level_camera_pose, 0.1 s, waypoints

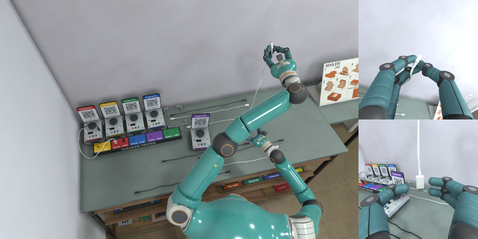R 353 1152 805, -58 -3 81, 81 0 58, 35, tips 0 -26 129, 12 26 130, -12 27 131. L 363 636 810, -12 -1 99, 88 -46 10, 0, tips 0 5 144, 12 -11 147, -12 -1 145. Base. Camera 1388, -1 80 59, 100 1 0
R588788451442497581581500558035t500500500i500500500m500500500 L591659452488499599588454510000t500500500i500500500m500500500 B500500500

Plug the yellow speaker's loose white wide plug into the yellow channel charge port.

R587788454440496580580500560032t500501500i500499500m500499500 L591659453488499599588454510001t500488494i500513495m500505497
